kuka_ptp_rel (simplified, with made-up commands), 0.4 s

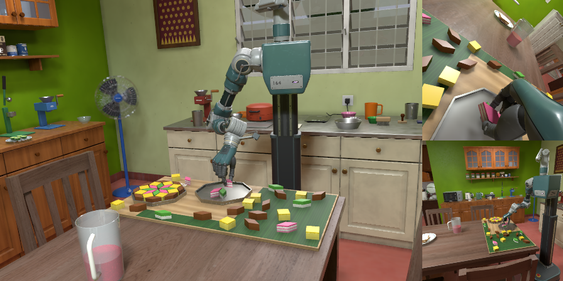R joints -19 29 -16 128 -8 -75 51, 366 -200 829, 0 0 -100, 94 -34 0, 12, tips 15 27 124, 15 65 125, 6 43 72, -10 40 63, -21 39 57. Torso joints 780. Base. Camera 1658 109 1302, -94 -27 -22, -26 96 -6

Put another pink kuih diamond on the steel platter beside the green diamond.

PTP_REL {A1 -1.12, A2 3.37, A3 -1.33, A4 0.30, A5 2.59, A6 4.59, A7 -2.21}
GRIP(9.6)
SET_torso({t1 -0.9})
